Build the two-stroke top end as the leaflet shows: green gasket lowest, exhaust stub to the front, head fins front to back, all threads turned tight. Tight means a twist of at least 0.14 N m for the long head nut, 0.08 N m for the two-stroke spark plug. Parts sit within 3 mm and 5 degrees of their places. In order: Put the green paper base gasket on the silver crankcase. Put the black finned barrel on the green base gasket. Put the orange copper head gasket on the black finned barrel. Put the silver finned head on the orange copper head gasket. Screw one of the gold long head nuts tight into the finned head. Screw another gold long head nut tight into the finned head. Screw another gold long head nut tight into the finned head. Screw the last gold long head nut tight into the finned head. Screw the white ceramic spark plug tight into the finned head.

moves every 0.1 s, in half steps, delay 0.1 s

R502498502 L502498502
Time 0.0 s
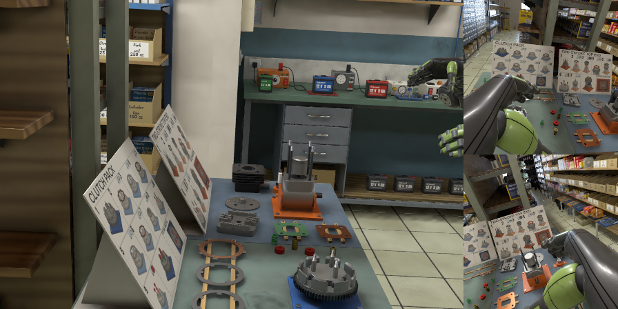C516 R649554657446559439418482554096t515488623i521606624m504606625r487607622l472604602e699570738 L628567533468564570595524521096t515512623i521394624m504394625r487393622l472396602e731573478

R502494502 L502492502
R502480502e500482500 L502478502e500482500
R500462500e500464500 L500462500e500464500
R500450500e496454498 L500450500e496458500
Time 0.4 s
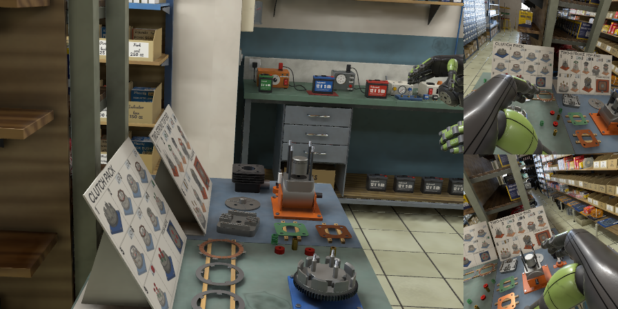C516 R649551657446559439418481554096t515488623i521606624m504606625r487607622l472604602e699569738 L628564533468564570595524521096t515512623i521394624m504394625r487393622l472396602e731572478

R502452502e494458497 L500452502e494464499
R502454502e498458500 L502454502e498462500
R502458500e500458500 L502458500e502458500
R502466500e504462502 L502464500e506456501
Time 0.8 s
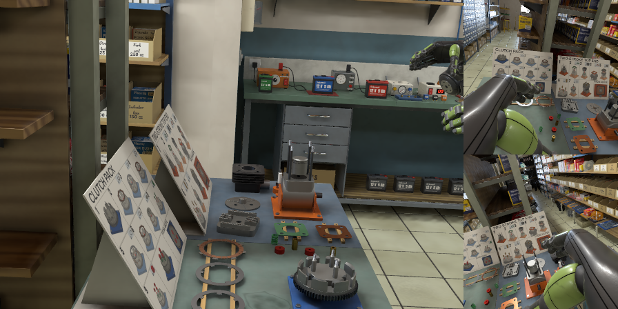C516 R648541657446559439418482554096t515488623i521606624m504606625r487607622l472604602e699559738 L628554533469564570595524521096t515512623i521394624m504394625r487393622l472396602e730564478

R502480502e507474505 L502480500e508462501
R502494502
hold
hold
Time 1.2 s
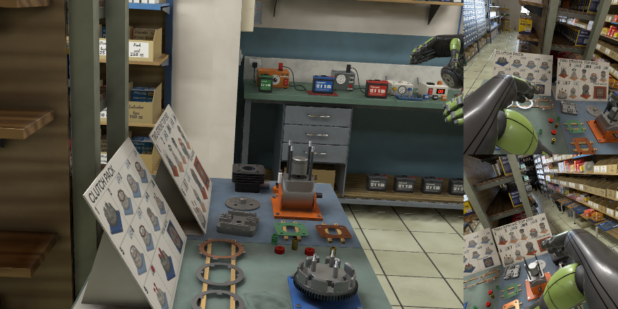C516 R648538657446559439418482554096t515488623i521606624m504606625r487607622l472604602e700553738 L628551533468564570595524521096t515512623i521394624m504394625r487393622l472396602e732556478

hold
L502496502
B504498500
B512492500
B523485500
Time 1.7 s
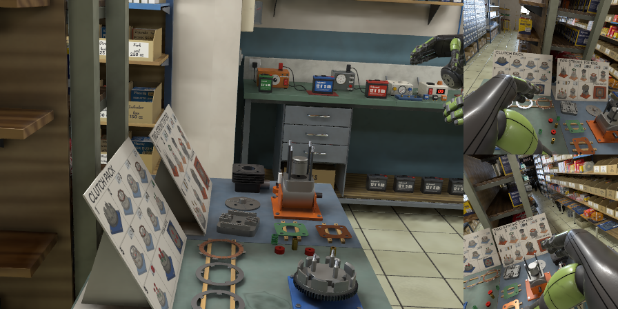C516 R648538657446559439418481554096t515488623i521606624m504606625r487607622l472604602e699554738 L628551533468564570595524521096t515512623i521394624m504394625r487393622l472396602e731557478

B534478500
B543473500
B549469500
B553467500
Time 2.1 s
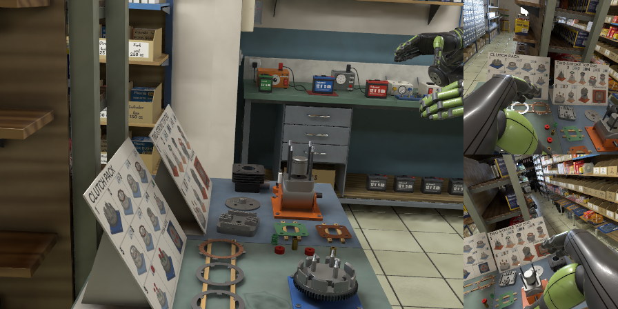C516 R636538666446559439418481555096t515488623i521606624m504606625r487607622l472604602e686554747 L615551542468564570595524521096t515512623i521394624m504394625r487393622l472396602e716557487

B554466501
B553467501
B549470500
B542473500
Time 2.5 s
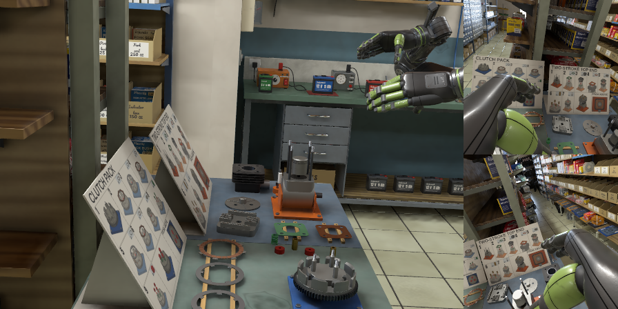C516 R614538679447559439418482554096t515488623i521606624m504606625r487607622l472604602e663553762 L594551555468564570595523521096t515512623i521394624m504394625r487393622l472396602e695557501

B534478500
B524485500
B513492500
hold
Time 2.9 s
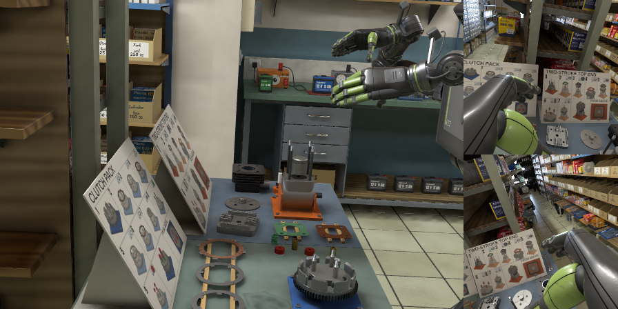C516 R597538690447559439418482554096t515488623i521606624m504606625r487607622l472604602e648553771 L577551567469564570595523521096t515512623i521394624m504394625r487393622l472396602e681556511

hold
hold
hold
hold
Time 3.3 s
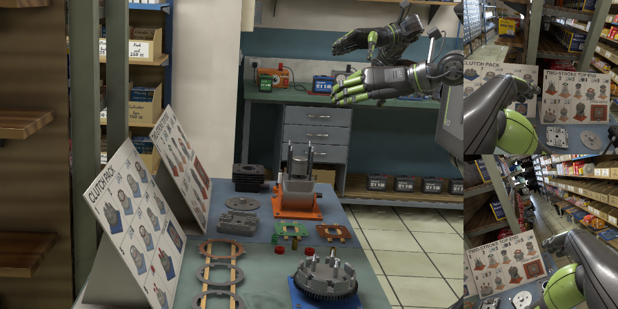C516 R597537690446558439418481554096t515488623i521606624m504606625r487607622l472604602e647553772 L577551567468564570595524521096t515512623i521394624m504394625r487393622l472396602e680556512

hold
hold
hold
hold
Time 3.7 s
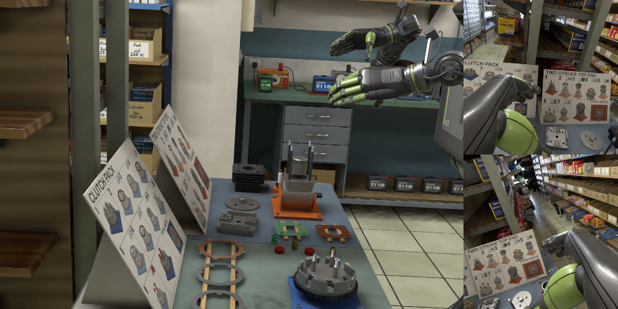C516 R595538691447559439418482554096t515488623i521606624m504606625r487607622l472604602e646554772 L575551567468564570595523521096t515512623i521394624m504394625r487393622l472396602e679557512

hold
E495506
E481522
E469536
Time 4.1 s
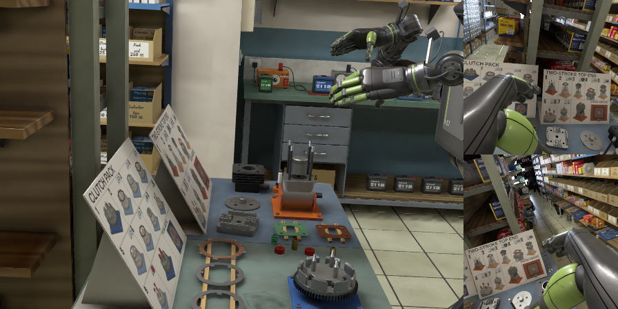C516 R596538691446559439418481554096t515488623i521606624m504606625r487607622l472604602e647553772 L576551567468564570595524521096t515512623i521394624m504394625r487393622l472396602e679557512

L502498502 E469536
hold
hold
hold
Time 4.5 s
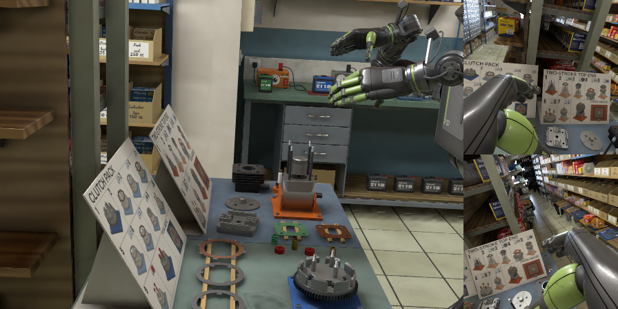C516 R596538691447559439418482554096t515488623i521606624m504606625r487607622l472604602e647553772 L575551567468564570595524521096t515512623i521394624m504394625r487393622l472396602e679557512

hold
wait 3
Lm500501500
Li498500500m500515500r500508501l500501501
Li496500500m500547485r500538496l502520507
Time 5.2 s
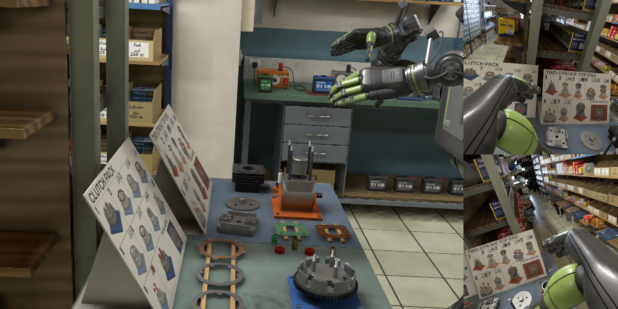C516 R596538691447559439418482554096t515488623i521606624m504606625r487607622l472604602e647553772 L575551567468564570595524521096t515512623i521394624m504395625r487393622l472396602e679557512

Li495500500m501554465r502562471l505552498
Lm502539454r503551451l507561471
Li498500500m502516466r503523453l505538452
Lm501504484l502511465
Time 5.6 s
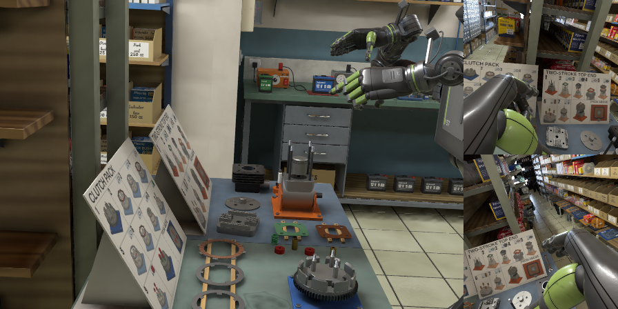C516 R596538691447559439418482554096t515488623i521606624m504606625r487607622l472604602e647553772 L575551567468564570595523521072t515512623i516396624m505454584r490459582l478459587e679557512

Ll500499484
Lr500500498
L498512506t500496501i500504501r500500498l500500497
L490536516498502496500t500483504i500517504m500500497r500500497l501500497
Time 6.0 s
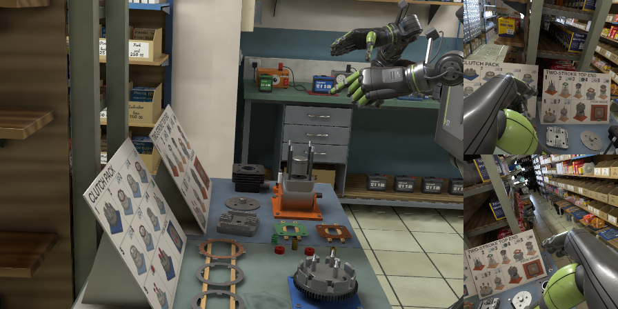C516 R596538691447559439418482554096t515488623i521606624m504606625r487607622l472604602e647553772 L575551567468564570595524521072t515512623i515394624m506456575r490460567l479461561e679557512

L482562524496504494500t500490503i500509503m500500499r500500499l500500499
L476582530494504492500t500503499i500496499m500500501r500500501
L474592534494502492500l500500501
L474594536494502492500
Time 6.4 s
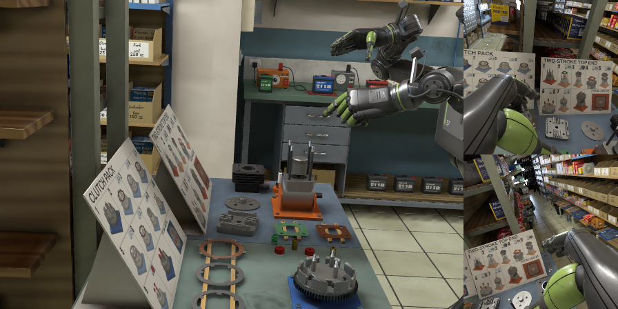C516 R596538691446559439418482554096t515488623i521606624m504606625r487607622l472604602e647553772 L571566572473568569596519518061t515505625i515401626m506456574r490460566l478461559e675559512

L474592536492504492500
L474592534492504492500
L474592534494504492500
L474594534494502492500
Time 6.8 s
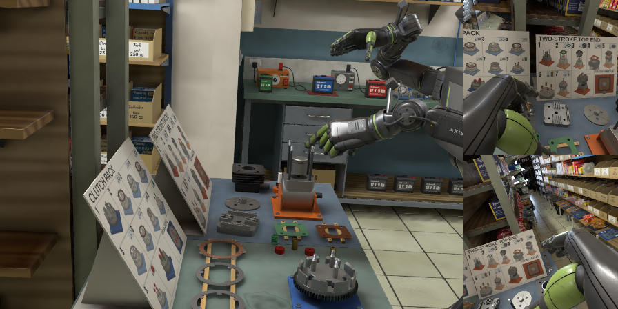C516 R596538691446559439418482554096t515488623i521606624m504606625r487607622l472604602e646553772 L565587580480573566598514514067t515509624i515398625m506456575r490460566l479461560e665568513

L474594536492502492500
L474592536492504492500
L474592534494504492500
L472592534494502492500e456544528
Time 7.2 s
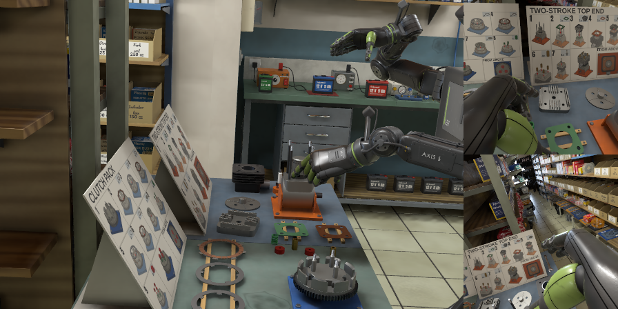C516 R596538691447559439418482554096t515488623i521606624m504606625r487607622l472604602e646553772 L559608587487577563599509511067t515509624i515398625m506456575r490460566l479461560e655578517

L474594534492502492500
L474592534492504494500
L476584532494504494500
L480566526496502494500
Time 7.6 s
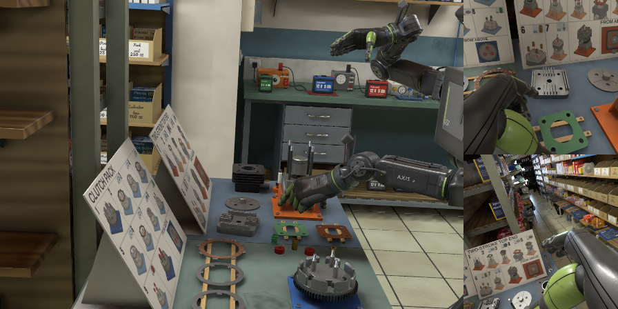C516 R596538691446559439418482554096t515488623i521606624m504606625r487607622l472604602e647553772 L553629595493581559600503508067t515509624i515398625m506456575r490460566l479461560e646588524

L488542516496500496500
L498516506
L502502500
hold
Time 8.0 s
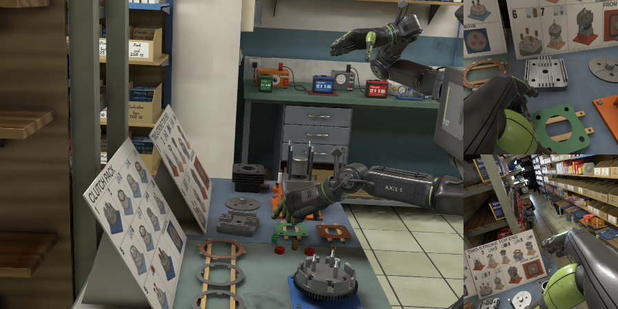C516 R596538691447559439418482554096t515488623i521606624m504606625r487607622l472604602e647553772 L551637598495582557600501507067t515509624i515398625m506456575r490460566l479461560e642594529

hold
hold
hold
L502494500
hold
